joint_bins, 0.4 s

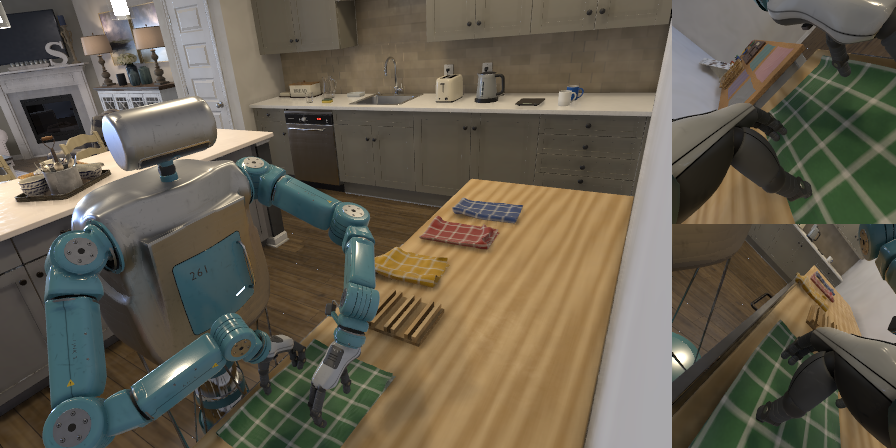R joints 41 33 -60 120 60 -70 -19, 331 -33 905, 1 0 -100, 5 100 0, 78, tips 15 0 124, 21 93 126, 4 93 125. L joints 73 14 -85 72 94 -54 -44, 476 -39 904, 0 0 -100, 5 100 0, 78, tips 15 0 124, 21 -93 126, 4 -93 125. Torso joints 355. Base. Camera 913 -517 1616, -56 71 -43, 81 57 -11

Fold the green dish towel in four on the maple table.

123 128 125 121 125 135 121 206 128 128 128 128 128 128 128 128 128 122 125 128 121 126 132 123 206 128 128 128 128 128 128 128 128 128 128 128 128 128
